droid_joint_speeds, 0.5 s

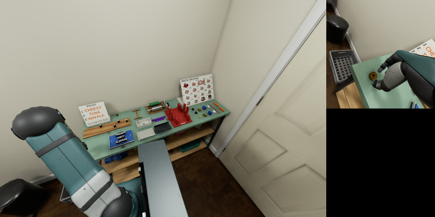R joints 55 39 122 -18 0, 366 -406 31, 0 0 -100, 58 -81 0, 15, tips 15 25 124, 16 67 125, 6 43 73. Torso joints 637. Base. Head -105 41. Camera -82 91 797, -20 -73 -66, -97 26 0

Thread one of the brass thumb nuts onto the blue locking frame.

[-0.02, 0.09, -0.03, -0.05, 0.01, 0.80, 0.000, 0.000, 0.000, -0.002, 0.000, 0.001, 0.000, 0.000, 0.000, 0.000, 0.000, 0.000, 0.000, 0.00, 0.00]
